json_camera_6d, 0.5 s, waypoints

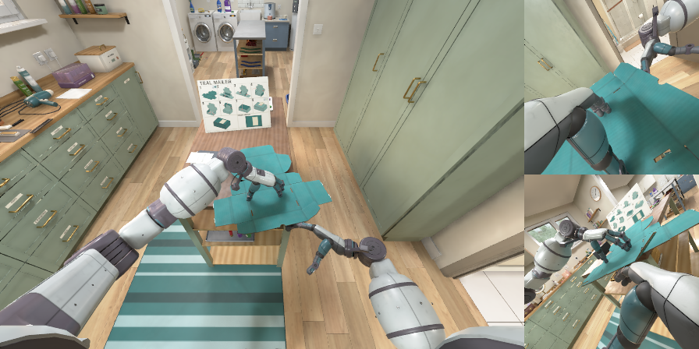R 133 277 710, -90 45 0, -34 -68 65, 119, tips 21 -29 143, 29 144 144, 6 146 145. L 11 93 838, 2 67 74, -98 15 -11, 119, tips 22 13 152, 30 -127 154, 5 -132 153. Base. Head 0 47. Camera 1546, 0 -68 -73
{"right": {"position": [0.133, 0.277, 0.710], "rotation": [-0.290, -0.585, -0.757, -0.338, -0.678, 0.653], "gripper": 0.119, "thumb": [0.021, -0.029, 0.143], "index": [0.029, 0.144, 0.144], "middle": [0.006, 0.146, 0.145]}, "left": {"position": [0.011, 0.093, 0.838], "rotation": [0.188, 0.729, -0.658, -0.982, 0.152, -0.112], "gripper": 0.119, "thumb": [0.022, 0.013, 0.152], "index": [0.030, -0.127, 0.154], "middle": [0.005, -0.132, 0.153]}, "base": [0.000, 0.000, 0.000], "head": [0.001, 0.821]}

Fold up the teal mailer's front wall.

{"right": {"position": [0.130, 0.234, 0.689], "rotation": [-0.314, -0.567, -0.761, -0.339, -0.682, 0.648], "gripper": 0.119, "thumb": [0.021, -0.028, 0.143], "index": [0.030, 0.145, 0.144], "middle": [0.006, 0.146, 0.145]}, "left": {"position": [0.011, 0.102, 0.845], "rotation": [0.178, 0.719, -0.672, -0.984, 0.121, -0.131], "gripper": 0.119, "thumb": [0.022, 0.012, 0.152], "index": [0.030, -0.127, 0.154], "middle": [0.006, -0.130, 0.154]}, "base": [0.000, 0.000, 0.000], "head": [0.000, 0.821]}
